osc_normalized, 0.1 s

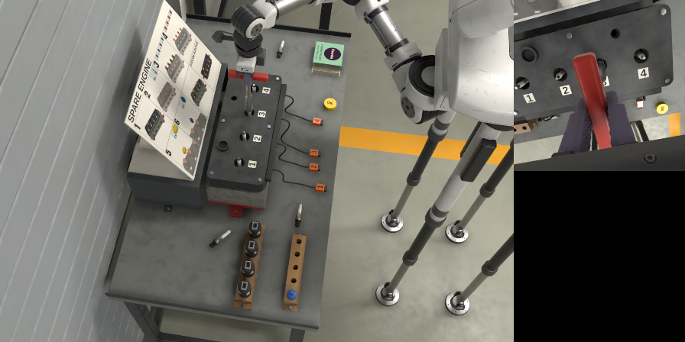R 720 -9 330, 1 0 -100, 0 -100 0, 18. Base. Camera 530 1017 1681, 8 -48 -87, -99 -16 0

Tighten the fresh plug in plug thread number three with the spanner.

[0.000, 0.000, -0.010, 0.000, 0.000, 0.000, 1.00, 0.000, 0.000, 0.000]
